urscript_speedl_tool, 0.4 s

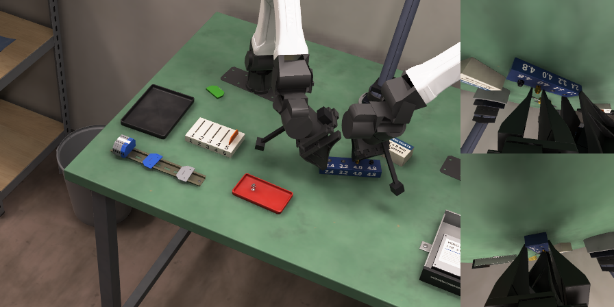R 279 1177 1273, 71 71 -3, 3 0 100, 40. L 363 1167 1275, -21 77 61, -95 -1 -32, 18. Camera 1204, 4 68 74, 100 -6 0

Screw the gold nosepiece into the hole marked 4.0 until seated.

speedl(in_tool([0.000, 0.000, 0.000, 0.00, 0.00, 0.00]), a=5) # right
rq_move(154) # right
speedl(in_tool([-0.005, 0.000, -0.001, -1.31, 0.01, -1.54]), a=5) # left
rq_move(194) # left
